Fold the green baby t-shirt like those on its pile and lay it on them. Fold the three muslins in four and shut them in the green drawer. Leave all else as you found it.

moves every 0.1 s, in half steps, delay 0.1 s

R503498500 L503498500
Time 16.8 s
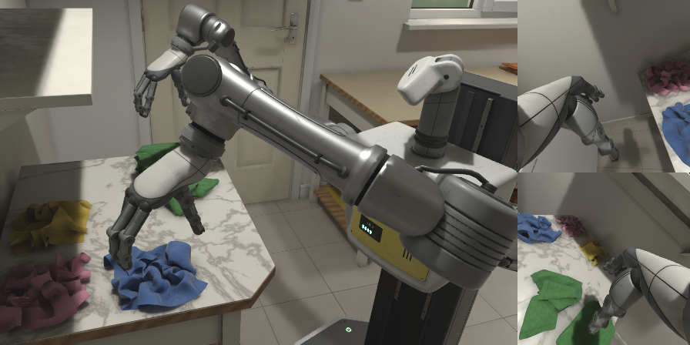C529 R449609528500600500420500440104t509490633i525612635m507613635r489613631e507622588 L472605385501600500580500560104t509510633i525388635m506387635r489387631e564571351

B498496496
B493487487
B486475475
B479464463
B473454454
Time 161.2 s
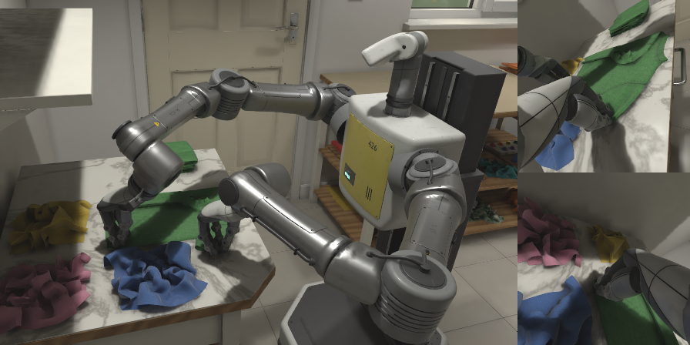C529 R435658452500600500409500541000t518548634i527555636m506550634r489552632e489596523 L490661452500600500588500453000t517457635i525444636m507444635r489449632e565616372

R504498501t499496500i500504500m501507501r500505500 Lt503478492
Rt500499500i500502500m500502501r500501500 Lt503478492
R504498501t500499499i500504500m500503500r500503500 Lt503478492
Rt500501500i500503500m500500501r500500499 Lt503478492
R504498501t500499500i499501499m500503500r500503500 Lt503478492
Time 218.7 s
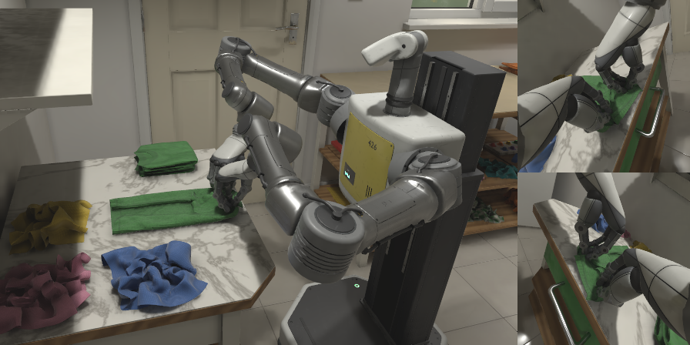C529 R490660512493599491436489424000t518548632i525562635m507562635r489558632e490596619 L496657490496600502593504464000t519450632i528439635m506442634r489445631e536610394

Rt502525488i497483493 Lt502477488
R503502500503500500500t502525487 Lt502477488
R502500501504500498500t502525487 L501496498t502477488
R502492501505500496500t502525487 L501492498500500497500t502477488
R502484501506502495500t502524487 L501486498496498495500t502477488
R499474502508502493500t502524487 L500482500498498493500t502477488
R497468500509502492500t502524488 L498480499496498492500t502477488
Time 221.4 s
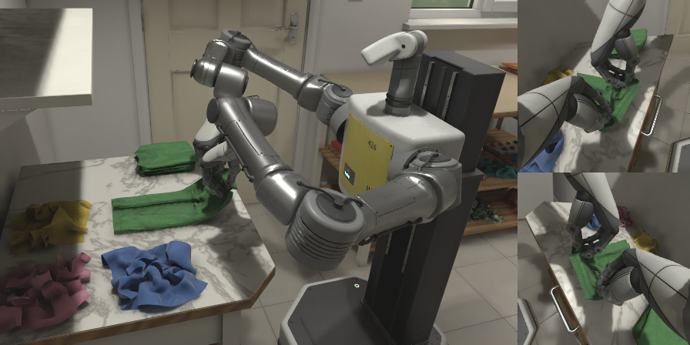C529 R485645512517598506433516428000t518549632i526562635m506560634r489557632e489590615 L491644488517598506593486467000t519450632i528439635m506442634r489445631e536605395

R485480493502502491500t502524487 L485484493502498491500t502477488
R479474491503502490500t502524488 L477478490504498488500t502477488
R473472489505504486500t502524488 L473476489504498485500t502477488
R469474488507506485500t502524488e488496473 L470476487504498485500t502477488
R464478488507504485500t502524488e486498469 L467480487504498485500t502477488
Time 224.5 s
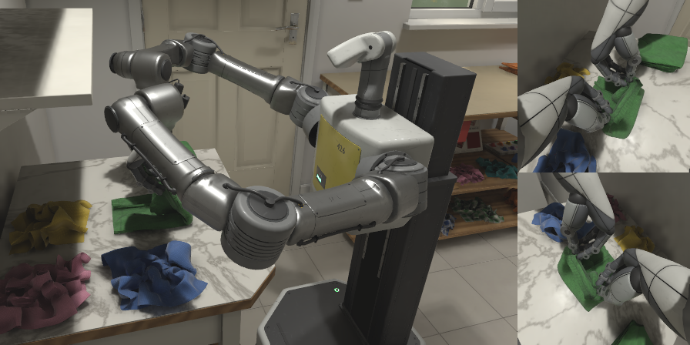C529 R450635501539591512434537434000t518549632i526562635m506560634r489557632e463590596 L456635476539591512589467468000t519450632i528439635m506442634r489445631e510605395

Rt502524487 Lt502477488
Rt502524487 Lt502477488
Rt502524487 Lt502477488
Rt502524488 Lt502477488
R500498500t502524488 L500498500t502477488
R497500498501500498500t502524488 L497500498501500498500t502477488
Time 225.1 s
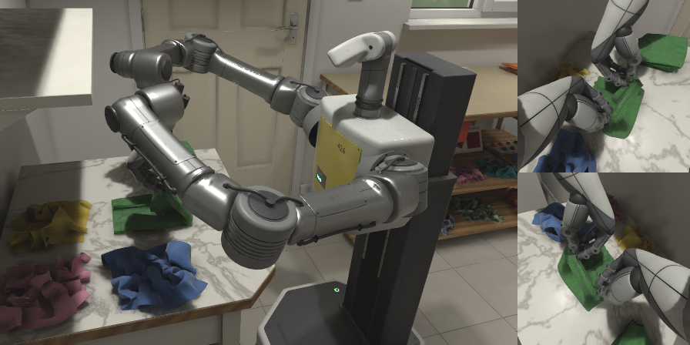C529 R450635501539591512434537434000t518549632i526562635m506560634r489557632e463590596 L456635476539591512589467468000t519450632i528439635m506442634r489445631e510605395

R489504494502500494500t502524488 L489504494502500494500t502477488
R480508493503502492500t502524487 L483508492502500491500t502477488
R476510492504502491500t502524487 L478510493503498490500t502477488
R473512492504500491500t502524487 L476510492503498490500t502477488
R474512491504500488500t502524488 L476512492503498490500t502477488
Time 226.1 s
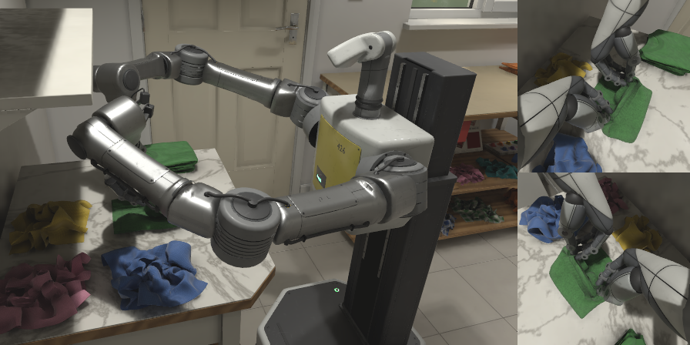C529 R438642497554582517440552439000t518549632i526562635m506560634r489557632e458597584 L445642473554582517582453468000t519450632i528439635m506442634r489445631e504610403

R480522493503500492500t502524488m500492497 L480520493502498491500t502477488
R480522493503500492500t502524488 L482520494502498491500t502477488
R482520494505500494500t502524488 L484522495503500492500t502477488
R486518495504502495500t502524487i496482493 L486520495502500494500t502477488
R491514496502502497500t502525487 L492514494501500496500t502477488
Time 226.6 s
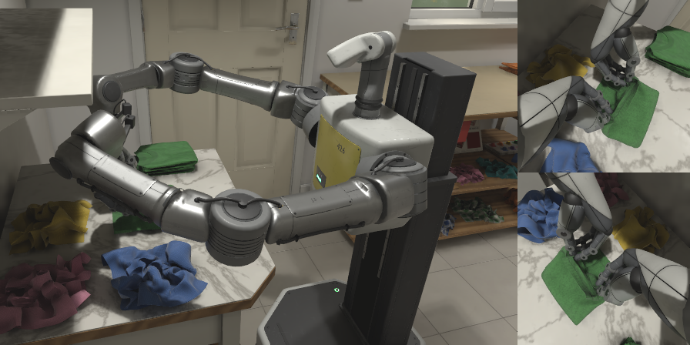C529 R433647496560578520444558441000t518549632i527562635m506560635r489557632e456600579 L441647471560578519579448468000t519450632i528439635m506442634r489445631e502613407

R497508498t503525487r500499500 L497508498500498497500t502477488
R501502498501500498500t503525487i495483493m500491496 Lt502477488
Rt503525487 L503500500500500500500t502477488
Rt503525487 Lt502477488
Rt503525487 Lt502477488
Rt503525487 Lt502477488
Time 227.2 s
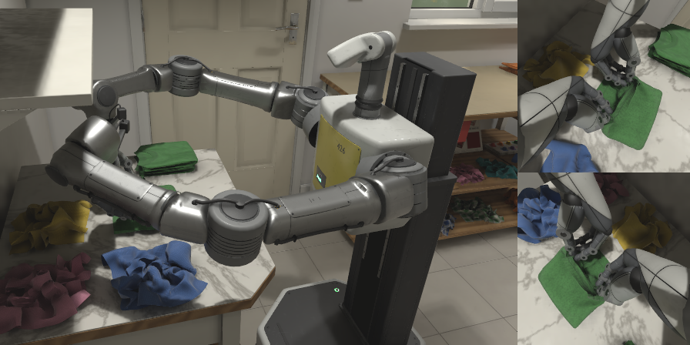C529 R432649495561577520445559442000t518549632i527561635m506560635r489556632e455602577 L440649471561577520578446468000t519450632i528439635m506442634r489445631e501615408

Rt503525487 Lt502477488
Rt503525487 Lt502477488
Rt503525487 Lt502477488
Rt503525487 Lt502477488
Rt503525487 Lt502477488
Rt503525487 Lt502477488
Rt503525487 Lt502477488
Rt503525487 Lt502477488
Rt503525487 Lt502477488
Rt503525487 Lt502477488
Rt503525487 Lt502477488
Rt503525487 Lt502477488
Rt503525487 Lt502477488
Rt503525487 Lt502477488
Rt503525487 Lt502477488
Rt503525487 Lt502477488
Rt503525487 Lt502477488
Rt503525487 Lt502477488
Rt503525487 Lt502477488
Rt503525487 Lt502477488
Rt503525487 Lt502477488
Rt503525487 Lt502477488
Rt503525487 Lt502477488
Rt503525487 Lt502477488
Rt503525487 Lt502477488
Rt503525487 Lt502477488
Rt503525487 Lt502477488
Rt503525487 Lt502477488
Rt503525487 Lt502477488
Rt503525487 Lt502477488
Rt503525487 Lt502477488
Rt503525487 Lt502477488
Rt503525487 Lt502477488
Rt503525487 Lt502477488
Rt503525487 Lt502477488
Rt503525487 Lt502477488
Rt503525487 Lt502477488
R500498500t503525487 L501498498t502477488
R498500499t503525487 L498500499t502477488
R494504498500500497500t503525487 L494504498500500497500t502477488
R488512496501500496500t503525487 L488510496499498494500t502477488
R484516495504502495500t503525487 L485516493499498494500t502477488
R484520495504502495500t503525487 L485520493499498494500t502477488
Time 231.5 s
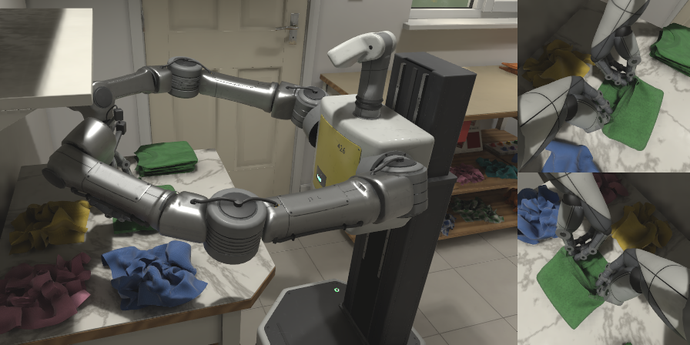C529 R430650495563575520446560442000t518549632i527561635m506560635r489556632e455603575 L438650470563575520577445468000t519450632i528439635m506442634r489445631e500615410

R488518496502502497500t503525487 L489518494499498494500t502477488
R492516497503502500500t503525487 L494514498500498497500t502477488
R497508498t503525487 L498508499t502477488
R501502498t503525487 Lt502477488
R503500500500500500500t503525487 Lt502477488
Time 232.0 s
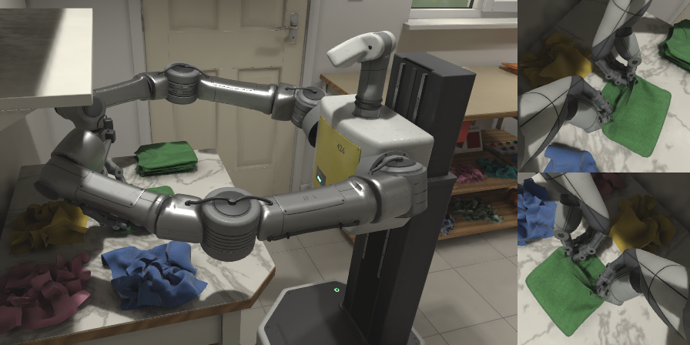C529 R427654494565573521446563445000t518549632i527561635m506560635r489556632e454605571 L435654469565573521575442470000t519450632i528439635m506442634r489445631e498617414

Rt503525487 Lt502477488
Rt503525487 Lt502477488
Rt503525487 L501498498t502477488
Rt503525487 L501498498500498500500t502477488
Rt502524488 Lt502478489i494517493
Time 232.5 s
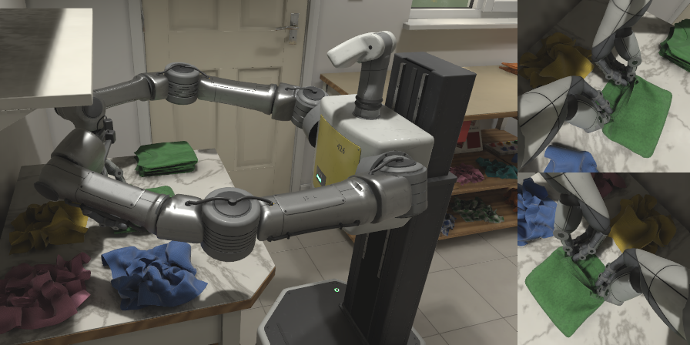C529 R427655494565573521446563445000t518549632i527561635m506560635r489556632e454606571 L435654469565573521575442470000t519450632i528439635m506442634r489445631e498617414

Rt501515494i496488496m500495498r500502500 L503498500499500502500t501487494i495512495m500503498r500498501
R501496498500500503500t499499500i498496499m500500499r500505500 L500498500498500503500t499503500i497504498m500497501r500494501
R500496497501502506500t498488502i499503500m500505500r500508499 L498498499498498503500t497514503i498498500m500491503r500491500
R498496496t498490502i499500499m500502500r500505500 L497498498498498503500t498513503i498500500m500494502r500494500
R495498496499502504500t498488502i499504500m500505501r500506500 L494498498498498503500t497515502i499496500m500493501r500494500
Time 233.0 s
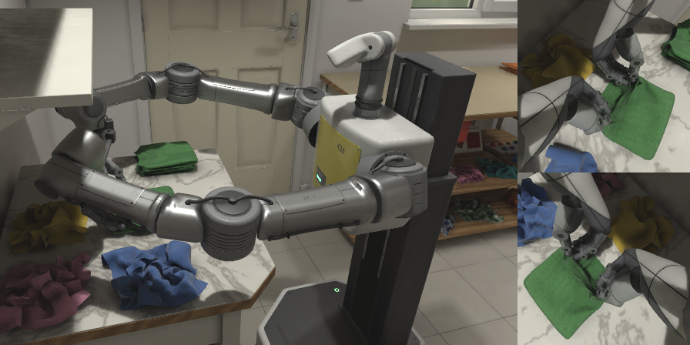C529 R427654494563575520444562445003t517542633i525562635m506562635r489562631e454605571 L434654469564574521577442472002t517457633i525438635m506439635r489438631e498616413

R494498498t499495500i500502500m500502500r500502500 L494498498498498503500t499505501i500498500m500498500r500498500
R494498498501500506500t499495500i500505500m500505500r500505500 L492498497496498505500t499504500i500495500m500495500r500495500
R492498497500500507500t500500499i500501500m500501500r500502500 L491496496497498508500t500501500i500498500m500498500r500498500
R488498493497502510500t499497500i500504500m500504500r500504500 L488496496496498509500t499504500i500495500m500495500r500495500
R485496493496502512500t500498500 L485498493494496511500t500501500i500498500m500498500r500498500
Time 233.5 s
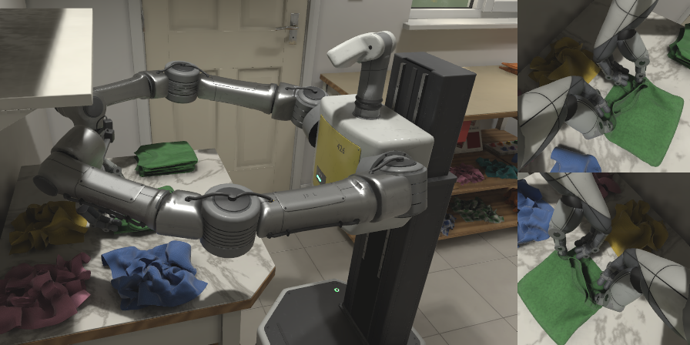C529 R424654493560578519441559445016t516535634i525566635m507566635r489567631e454604570 L431654468560578520580445474017t516466634i524433635m506433635r489433631e498615414

R480496493497502513500t499495500i500506500m500506500r500505500 L480498493493496512500t499504500i500495500m500496500r500495500
R479496494498502516500t500498500i500502500m500502500r500502500 L479496491492496514500t500501500i500498500m500498500r500498500
R480494493497502518500t499495500i500504500m500504500r500505500 L480494493491496516500t499505500i500495500m500495500r500495500
R481486495495502519500t500498500i500502500m500502500r500502500 L484486491491494518500t500502500i500499500m500498500r500499500
R482470501494504521500t499496500i500504500m500504500r500504500 L487468487491494521500t499504500i500496500m500496500r500496500
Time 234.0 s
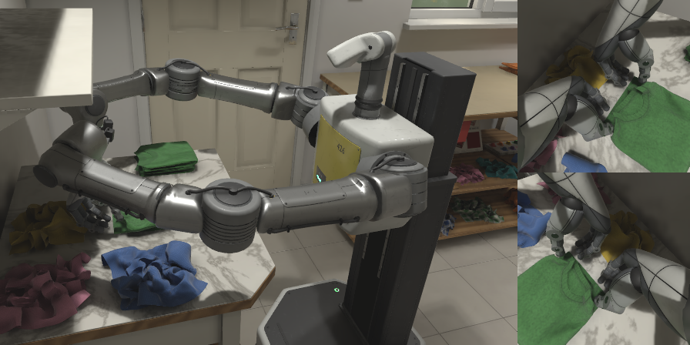C529 R418654491550585516433550445026t515529634i525572635m507572635r489573631e455603571 L425654466550585516586453481027t515471634i525427635m506427635r489427631e498612414

R482454507493504525500t500498500i500502500m500502500r500502500e509466522 L492454484490492523500t500501500i500499500m500499500r500499500
R490448513495506526500t499497500i500503500m500503500r500503500 L502448481487492523500t500503500i500497500m500497500r500497500
R499450522496508525500 L513450480487490523500m500499500
R506454532495508524500t500498500i500502500r500502500 L524454475489490521500t500503500i500498500m500498500r500498500
R510456543495508524500t500498500i500502500m500502500r500502500 L533456470489490521500
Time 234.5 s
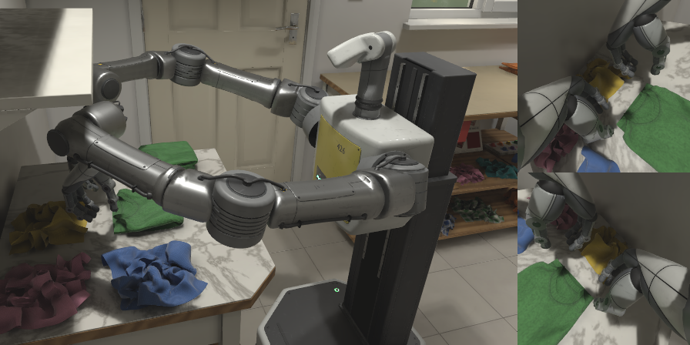C529 R414644494531595510421531447034t514526634i525576635m507576635r489577631e457594578 L424644461531595510595470492034t514474634i525424635m506424635r488424631e502604407

R514456554497508523500 L545456464489488521500t500502500i500498500m500498500r500498500
R521456561497508523500t500498500i500502500 L553456460490488520500t500502500m500498500
R525460562497508520500m500501500r500501500 L558462461491490516500
R523468558498508516500 L553468467490492513500
R517480543498504509500 L539478475493494510500
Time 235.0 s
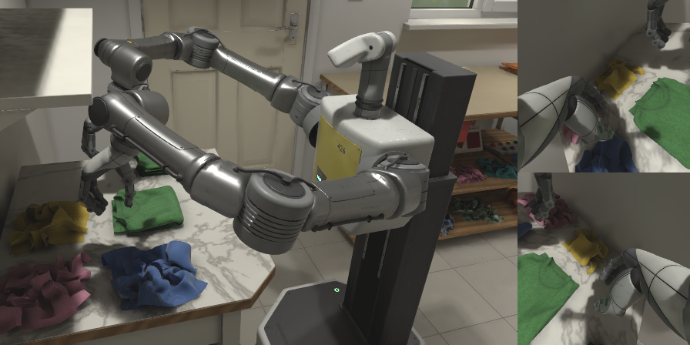C529 R417633508512599505413512452038t514524634i525579635m507578635r489579631e465586597 L435634452513599503599487503039t514477634i525422635m507422635r488421632e515595392

R511488526499502504500 L525488484
R507494510 L512494491499500502500
hold
L503498500500500500500
hold
hold
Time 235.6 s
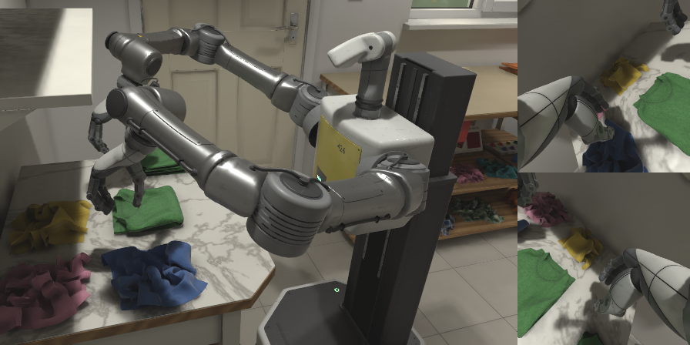C529 R419631513509600504412509453039t514523634i525579635m507578635r489579631e469584604 L439631449509600500599491506039t514477634i525422635m507422635r488421632e520592388

hold
R510498497500502503500t500499500 L502498497
R519498492499502504500t500498500i500501500m500502500r500502500 L505498494
R538500484498502506500 L510496487502498501500
R552502475497504508500t500498500i500502500 L513496483500496503500
R564504469496506509500t500498500i500502500m500502500r500502500 L516496479
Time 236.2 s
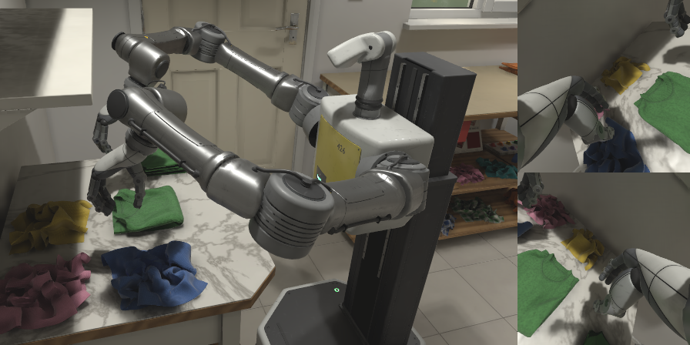C529 R424632511505600503411506454042t514522634i525579635m507580635r489581631e469583604 L440631447509600501599491507039t514477634i525422635m507422635r488421632e521592387

R571506466496508509500e501480486 L517496478500498503500
R572510465496508509500t500497500i500502500m500502500r500502500e499478479 L518494476500496503500
R571512463496506509500t500498500 L518494476500496503500
R567516465496506509500t500497500i500503500m500502500r500502500 L519494475499496504500
R566520467496508509500i500502500 L518496476499496504500
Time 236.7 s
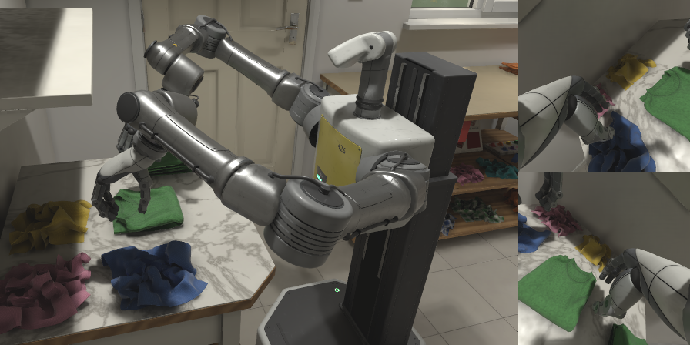C529 R441635502496600499408496460047t513519634i525582635m507583635r489583631e470578601 L444630441506600501599494509039t514477634i525422635m507422635r488421632e526592382

R563528467497510510500t500498500i500503500m500503500r500503500 L521494476499496504500
R558536467498510509500i500501500m500502500r500502500 L520494477499496504500
R552540469498508506500t500498500i500502500m500502500r500502500 L519494479499496504500
R542540474498506506500 L516494482499498504500
R531532483498504506500r500501500 L513496487
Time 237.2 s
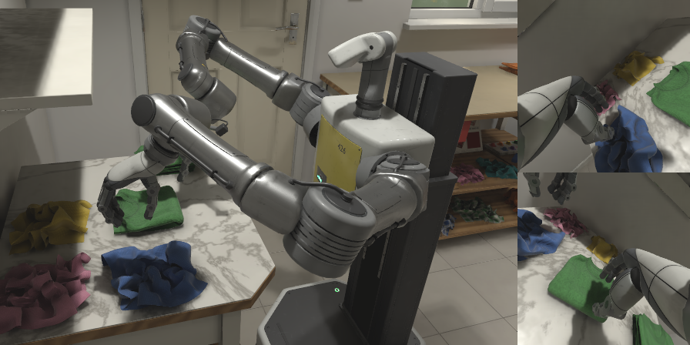C529 R455643493489599496406488468053t513516634i525585635m507586635r489586631e466576588 L449629435501600500599499513039t514477634i525422635m507422635r488421632e533591377

R520520490 L509496492499498502500
R510508497500502500500
L502496501500500500500
hold
hold
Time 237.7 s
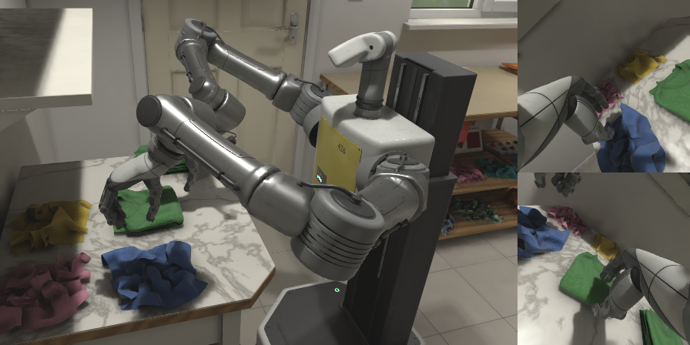C529 R458647492487599496406486470054t513516634i525586635m507586635r489587631e464577581 L450629434500600500599500514039t514477634i525422635m507422635r488421632e536591376

hold
R502502501
R502510501
R502522501
R502530501
R502534501
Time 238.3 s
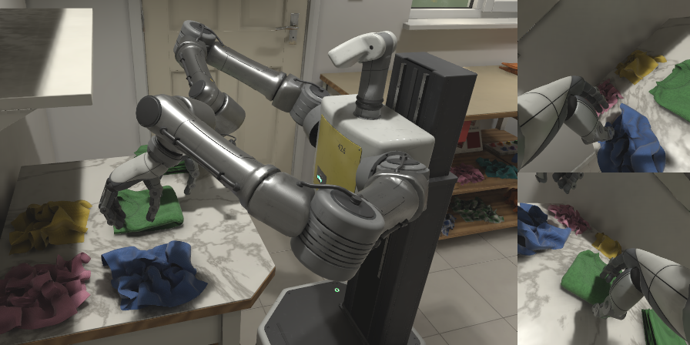C529 R458650491487599496406486470054t513516634i525586635m507586635r489587631e463579581 L450629433500600500599499514039t514477634i525422635m507422635r488421632e536591375

R502534501
R502526501
R502516501
R502506501
hold
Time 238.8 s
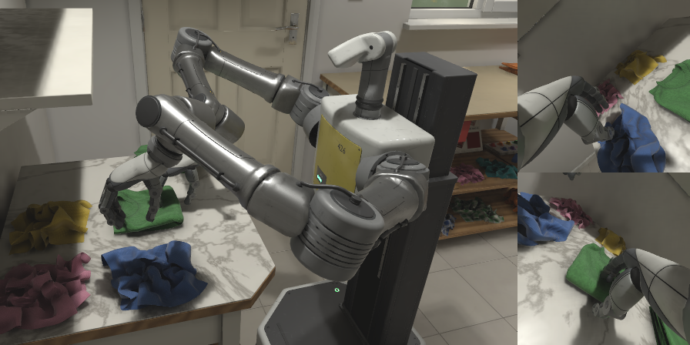C529 R458657491487599496406486470054t513516634i525586635m507586635r489587631e461583579 L450629434500600500599499514039t514477634i525422635m507422635r488421632e536591376

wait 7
R500500503
R500502503
R502504501
hold
R502502501
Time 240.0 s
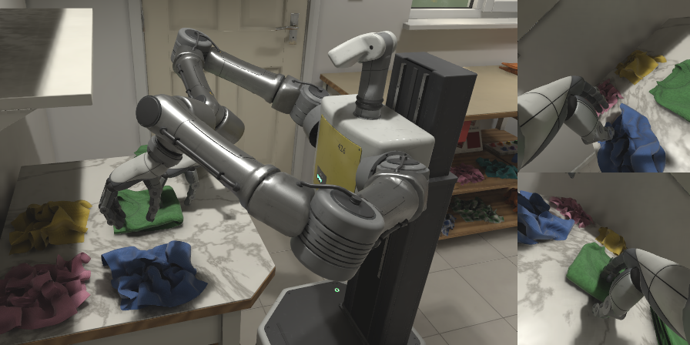C529 R458658492487599496406486470054t513516634i525586635m507586635r489587631e461583579 L450629434500600500599499514039t514477634i525422635m507422635r488421632e536591376

R500504500
hold
R502504501
hold
R500504503t500501500i500499500m500499500r500499500
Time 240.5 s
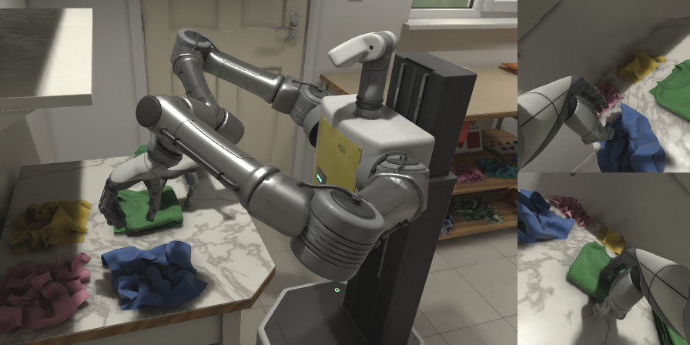C529 R458659491487599496406486470054t513516634i525586635m507586635r489587631e460584579 L450629433500600500599499514039t514477634i525422635m507422635r488421632e536591376

Rt501504500i500496500m500496500r500496500
Rt500505500i500498500m500499500r500494500
Rt501513498i500494499m500497499
Rt501520497i499489499m500495499r500496500
Rt501516497i499490499m500494499r500497500
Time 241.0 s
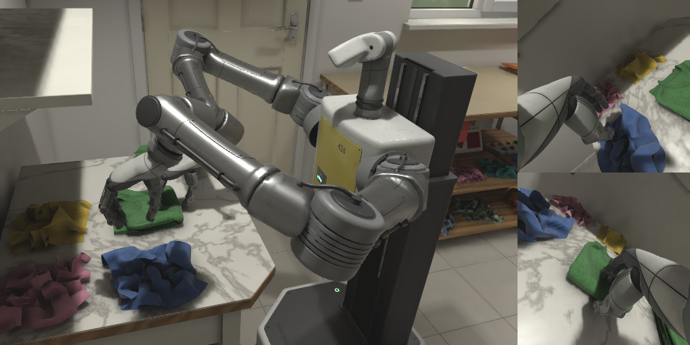C529 R458660492487599496406486470042t514524633i525582635m507583635r489581631e460584579 L450629433500600500599499514039t514477634i525422635m507422635r488421632e536591376

R503502500t499494502i500502501m500501501r500499500
Rt498490502i501503501m500499501r500498500
R502502501t498493502i501502501m500501501r500498500
R500504503t500506499i500495499m500498500r500495500
Rt501513497i499492498m500497499
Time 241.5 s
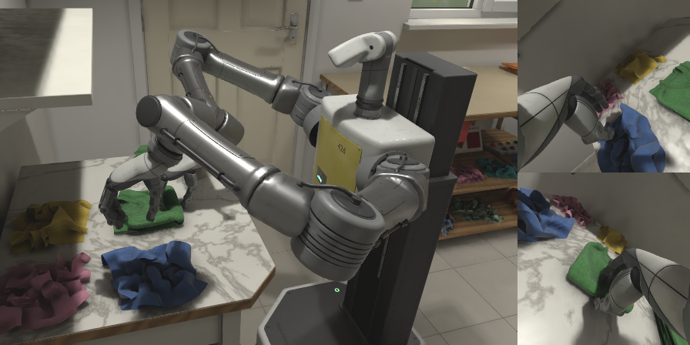C529 R458660491486599496406486470036t515527634i525578635m507580635r489578631e460585578 L450629434500600500599500514039t514477634i525422635m507422635r488421632e536591376

R500502500t501510498i499494499
Rt500505499m500497500r500497500
R502500501t500508498i500494499m500496500
R503502502t500512496i500491498m500495499r500497500 L503498502
Rt500511497m500495499r500497500
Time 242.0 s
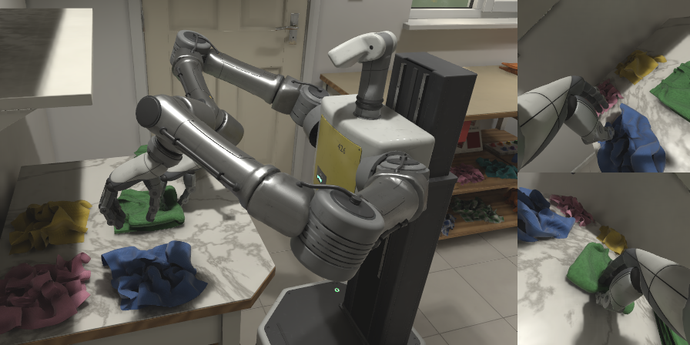C529 R457660491486599496406486470016t517540631i524569634m507576634r489573632e460585578 L450629434501600500599499514039t514477634i525422635m507422635r488421632e536591376

Rt499504500i500496500r500497500
R502502501t498498502i500500501m500498501r500497500
Rt498494502i500501501r500497500
Rt498494502i500502501r500496500
R502504501t498496502i500501501
Rt499503500i500498500m500497500
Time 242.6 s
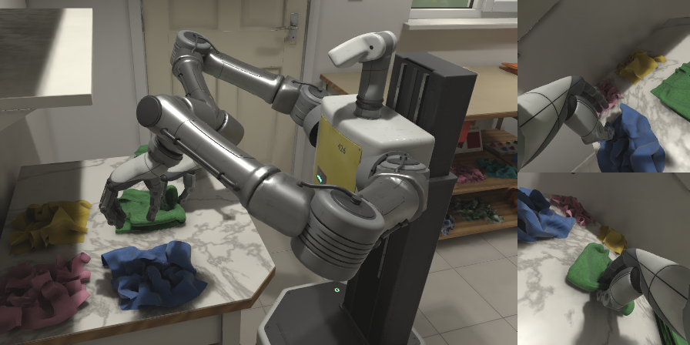C529 R457660491486599496406486470011t517542631i524565634m507573634r489569632e460585578 L450629434500600500599500514039t514477634i525422635m507422635r488421632e536591376

Rt500510497i500495499m500495500
Rt501515494i499492497m499493499r500497500
R503502502t501513495i499492498
Rt500511496i499493498m500495499
Rt500510496m500496499r500498500
